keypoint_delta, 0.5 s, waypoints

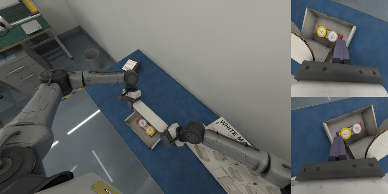R 95 635 71, -64 77 -2, -49 -38 79, 0. L -77 636 241, -1 77 -64, -80 38 47, 0. Base. Camera 820, 0 90 43, 100 0 0

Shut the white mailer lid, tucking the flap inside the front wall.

R445515467560532516555535513 L469513444511535564515536553 B500500500
